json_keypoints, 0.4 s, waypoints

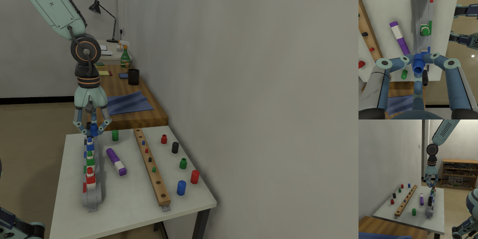R 357 11 155, 1 -1 -100, -85 53 -1, 21, tips 0 -18 146, 17 9 146, -15 8 146. Base. Camera 375 -611 519, 36 81 -46, 93 -35 11
{"arm": {"points": [356.1, 11.5, 275.0, 374.6, 0.0, 155.3, 340.1, 21.3, 154.8], "thumb": [0.0, -18.4, 146.3], "index": [16.6, 9.5, 145.8], "middle": [-15.1, 8.4, 146.3]}, "base": [0.0, 0.0, 0.000]}

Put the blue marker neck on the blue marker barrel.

{"arm": {"points": [337.7, 41.6, 252.5, 351.7, 40.5, 132.6, 325.9, 43.2, 132.4], "thumb": [0.0, -8.0, 141.8], "index": [3.9, 2.4, 139.7], "middle": [-2.9, -0.1, 139.3]}, "base": [-0.1, 0.2, 0.000]}
